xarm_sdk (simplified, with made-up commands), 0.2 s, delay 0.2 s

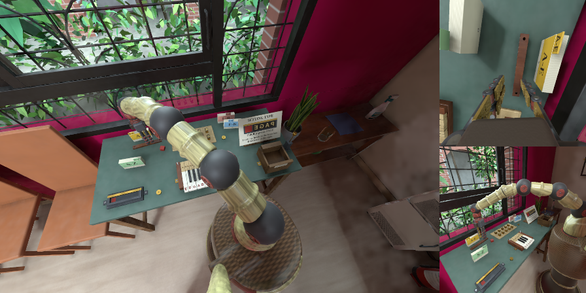R 781 273 78, -1 0 -100, 100 1 -1, 40. Base. Camera 43 162 905, 47 -27 -84, -48 -88 1
arm.set_servo_cartesian([781.3, 273.5, 78.2, -179.3, 0.2, 90.7])
arm.set_gripper_position(256)
base.move(0.0, 0.0, 0.0)

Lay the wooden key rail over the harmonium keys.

arm.set_servo_cartesian([799.0, 281.4, 47.5, -180.0, 0.0, 81.3])
base.move(-0.1, -0.1, 0.0)
